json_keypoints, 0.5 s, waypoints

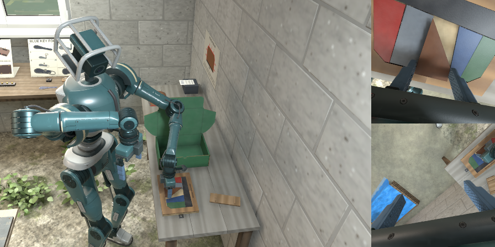R 387 -284 1248, 0 0 -100, 0 100 0, 110. L 407 34 797, -1 0 -100, 57 -82 0, 61. Base. Camera 836 -1006 2064, -26 76 -59, 93 37 6
{"right": {"points": [387.4, -284.3, 1367.8, 387.4, -349.3, 1247.8, 387.4, -219.3, 1247.7]}, "left": {"points": [407.3, 34.7, 917.5, 429.9, 1.0, 797.4, 383.5, 67.9, 797.5]}, "base": [0.0, 0.0, 0.000]}

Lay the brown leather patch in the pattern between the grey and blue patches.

{"right": {"points": [387.5, -284.4, 1367.8, 387.5, -349.3, 1247.8, 387.5, -219.3, 1247.8]}, "left": {"points": [410.6, 34.3, 908.5, 431.4, 3.0, 788.3, 387.9, 65.7, 788.7]}, "base": [0.0, 0.2, 0.000]}
